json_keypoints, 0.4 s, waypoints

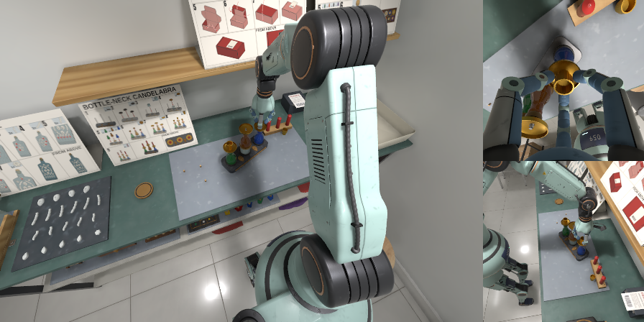R 547 -95 176, 0 0 -100, -87 -49 0, 31, tips 0 -24 147, 21 12 147, -19 12 147. Base. Head -20 57. Camera 35 186 746, 51 -19 -84, -35 -94 0
{"arm": {"points": [546.3, -95.0, 296.2, 569.0, -82.4, 176.3, 524.5, -107.3, 176.1], "thumb": [0.0, -23.8, 146.5], "index": [20.9, 12.2, 146.6], "middle": [-19.1, 11.9, 146.8]}, "base": [0.0, 0.0, 0.000], "head": [-0.353, 0.997]}

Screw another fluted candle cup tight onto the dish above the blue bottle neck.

{"arm": {"points": [545.5, -95.2, 296.1, 549.0, -67.8, 176.2, 544.0, -122.0, 176.0], "thumb": [0.0, -24.1, 146.4], "index": [21.6, 12.5, 146.5], "middle": [-20.9, 13.0, 146.8]}, "base": [0.2, -0.3, 0.000], "head": [-0.361, 0.987]}
